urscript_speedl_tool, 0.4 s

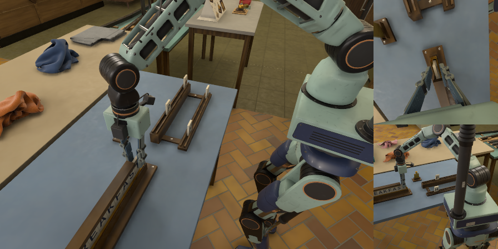R -140 511 421, -1 100 0, 95 1 -32, 26. Base. Camera 612, 2 66 75, 100 -2 0

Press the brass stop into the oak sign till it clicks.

speedl(in_tool([0.062, -0.051, -0.069, 0.00, 0.00, 0.00]), a=5)
rq_move(194)
set_base([0.000, 0.000, 0.000])
